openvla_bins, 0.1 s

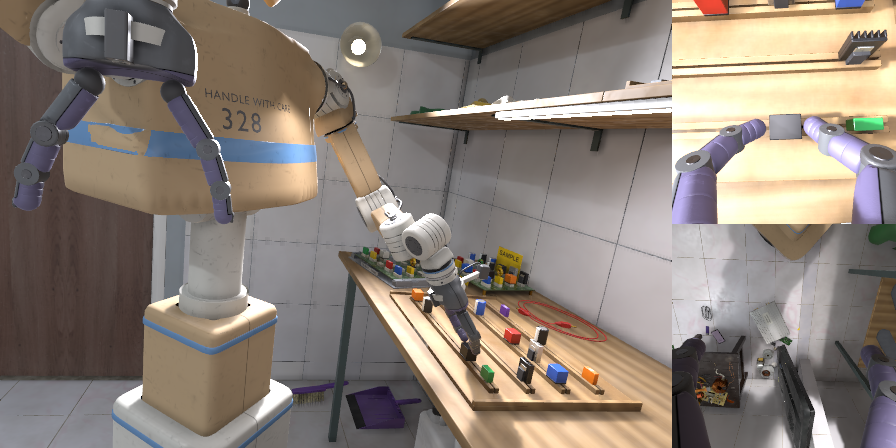R -167 -19 338, -11 98 19, 98 7 20, 126, tips 0 -74 146, 0 74 147. L 259 229 814, 41 88 26, 15 21 -97, 31, tips 0 25 146, 0 -23 146. Base. Camera 1204, 11 -97 -19

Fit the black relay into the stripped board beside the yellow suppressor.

128 128 128 128 128 128 255 128 128 128 128 128 128 128 130 128 128 128 128 74 128 128 128 128 128 128 128 128 128
